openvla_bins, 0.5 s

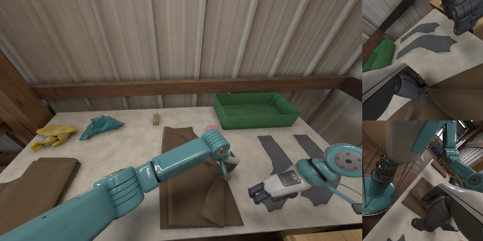R 258 240 427, 0 74 67, -100 1 -2, 40, tips 15 20 124, 21 74 125, 4 74 126. L 172 213 574, -15 78 61, -89 16 -42, 0, tips 13 -42 125, 22 -52 126, 4 -51 127. Base. Head 0 42. Camera 581, 0 -74 -67

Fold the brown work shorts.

132 129 126 128 129 129 94 128 130 128 128 126 128 128 125 128 164 127 139 146 156 100 122 125 179 140 129 88 135 128 97 133 128 128 128 128 128
